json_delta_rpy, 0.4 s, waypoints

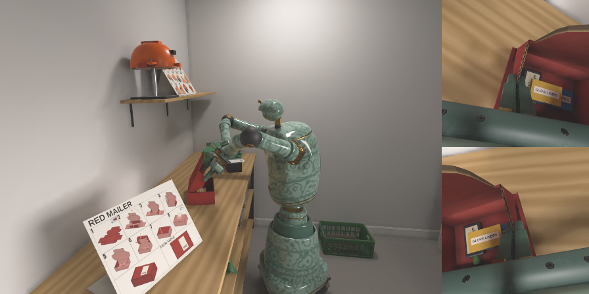R 561 -77 146, 67 -3 -74, -9 -100 -3, 2. L 564 131 150, 68 1 -73, 6 -100 4, 2. Base. Camera 579 1560 668, -7 -97 -23, -100 8 -3

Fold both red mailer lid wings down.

{"right": {"position": {"x": -18.2, "y": -0.9, "z": -38.9}, "rotation": {"roll": 0.0, "pitch": 0.6, "yaw": 1.5}, "grip": 0.00}, "left": {"position": {"x": -17.8, "y": 0.0, "z": -39.1}, "rotation": {"roll": -0.6, "pitch": 0.7, "yaw": -1.6}, "grip": 0.00}, "base": {"forward": 0.1, "left": -0.1, "turn_left": 0.0}}
